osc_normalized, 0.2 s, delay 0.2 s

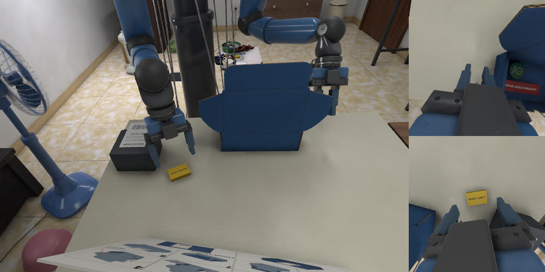R 443 -189 872, 17 3 -98, 17 -99 0, 89. L 435 265 897, 49 -17 -86, -31 -95 1, 28. Base. Camera 908 -182 1323, -74 13 -65, 24 97 -8

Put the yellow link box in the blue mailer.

[0.008, -0.004, -0.119, -0.011, -0.004, -0.012, -0.90, 0.000, 0.000, 0.000, 0.000, 0.000, 0.000, 0.40, 0.000, 0.000, 0.000]
